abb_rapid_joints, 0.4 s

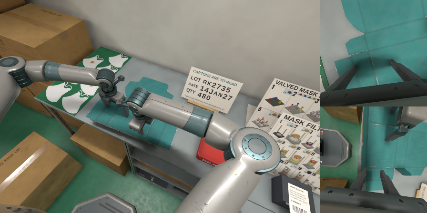R joints 104 27 -101 115 90 -78 -1, 557 -60 101, 16 4 -99, 99 -3 16, 50. L joints 90 33 -97 100 86 -82 64, 628 155 15, 6 0 -100, -5 -100 0, 128. Torso joints 651. Base. Camera 245 -236 750, 57 19 -80, 41 -91 7
T_ROB_R: MoveAbsJ [104.0,26.5,-100.7,114.7,90.2,-78.0,-0.7], vmax, fine, tool0;
T_ROB_R: g_MoveTo 49.8;
T_ROB_L: MoveAbsJ [90.2,33.5,-96.6,99.7,86.0,-82.1,64.0], vmax, fine, tool0;
T_ROB_L: g_MoveTo 128.0;
Set_torso [650.6];
Set_base [0.0,0.0,0.0];

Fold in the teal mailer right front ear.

T_ROB_R: MoveAbsJ [102.6,40.5,-99.4,128.3,92.9,-75.6,11.4], vmax, fine, tool0;
T_ROB_R: g_MoveTo 10.2;
T_ROB_L: MoveAbsJ [89.6,33.5,-96.9,99.7,85.7,-81.6,63.1], vmax, fine, tool0;
Set_base [0.0,-0.1,0.0];
